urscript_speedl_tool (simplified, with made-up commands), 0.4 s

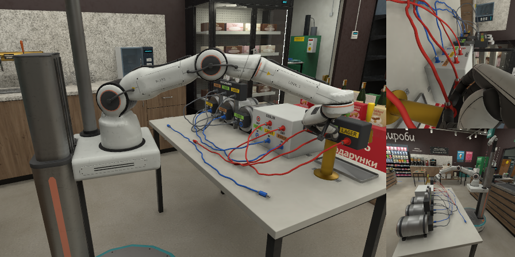R 543 371 1007, 65 67 36, -48 0 88, 2, tips 28 49 154, 26 81 156, 9 64 89, -14 61 79, -32 60 72. Base. Camera 1362, 0 32 95, 100 1 0

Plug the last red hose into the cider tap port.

speedl(in_tool([0.000, 0.000, 0.001, 0.00, 0.00, 0.00]), a=5)
rq_move(246)
set_thumb([-0.003, -0.061, 0.028])
set_index([-0.011, 0.058, 0.030])
set_middle([0.000, 0.000, 0.000])
set_ring([0.000, 0.000, 0.000])
set_little([0.000, 0.000, 0.000])
set_base([0.001, 0.000, 0.002])
